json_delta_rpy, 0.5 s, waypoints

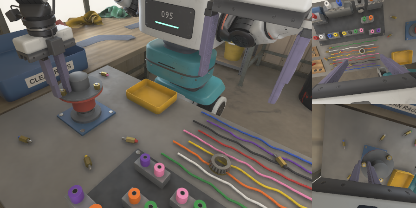R 527 -83 983, 0 1 -100, -99 -12 0, 23. L 380 339 1119, 0 0 -100, 0 -100 0, 128. Base. Camera 740 432 1326, -62 -49 -62, -63 77 2

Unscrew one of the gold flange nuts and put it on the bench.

{"right": {"position": {"x": 0.3, "y": 0.7, "z": -0.3}, "rotation": {"roll": 0.0, "pitch": 0.1, "yaw": 8.1}, "grip": 0.00}, "left": {"position": {"x": -0.1, "y": 0.1, "z": -0.1}}, "base": {"forward": -0.2, "left": 0.0, "turn_left": 0.0}}
